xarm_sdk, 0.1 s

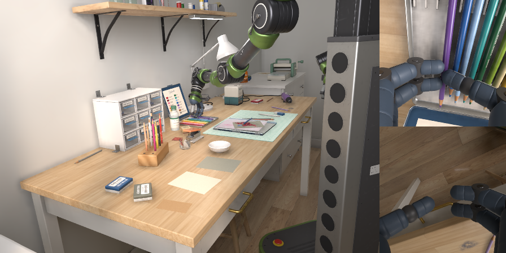R 463 -398 812, 0 0 -100, -35 94 0, 17, tips 0 -18 130, 12 17 131, -12 16 131. L 714 293 753, 11 -6 -99, -63 77 -12, 0, tips 0 8 129, 12 -7 131, -12 -7 131. Base. Camera -849 856 1188, 91 -30 -28, -33 -94 -6
right.set_servo_cartesian([463.0, -398.5, 811.9, -180.0, 0.1, -159.8])
right.set_gripper_position(118)
right.move_thumb(0.0, -17.9, 129.6)
right.move_index(11.5, 16.9, 131.0)
right.move_middle(-11.5, 16.4, 130.9)
left.set_servo_cartesian([713.6, 292.9, 753.1, -173.1, 2.6, -140.5])
left.set_gripper_position(0)
left.move_thumb(0.0, 7.9, 129.1)
left.move_index(11.5, -7.2, 130.7)
left.move_middle(-11.5, -7.1, 130.9)
base.move(0.0, 0.0, 0.0)

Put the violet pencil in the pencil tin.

right.set_servo_cartesian([463.0, -398.4, 811.8, -180.0, 0.1, -159.8])
right.move_thumb(0.0, -18.0, 129.9)
right.move_index(11.5, 17.0, 130.9)
right.move_middle(-11.5, 17.0, 130.8)
left.set_servo_cartesian([714.3, 292.3, 750.3, -173.1, 2.6, -140.5])
left.move_thumb(0.0, -2.1, 124.0)
left.move_index(11.5, 4.3, 122.2)
left.move_middle(-11.5, 5.3, 121.4)
